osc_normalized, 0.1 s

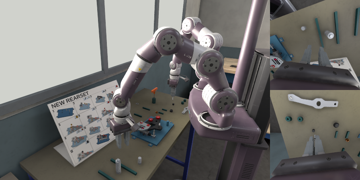R 244 -340 91, -1 -1 -100, 15 99 -2, 8. L 433 276 101, 0 0 -100, 73 68 0, 27. Base. Camera 228 864 623, 23 -89 -39, -97 -25 0

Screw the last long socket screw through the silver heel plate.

[0.084, 0.118, 0.031, 0.003, 0.003, 0.321, 1.00, 0.000, 0.000, 0.000, 0.000, 0.000, 0.000, 0.43, 0.000, 0.000, 0.000]
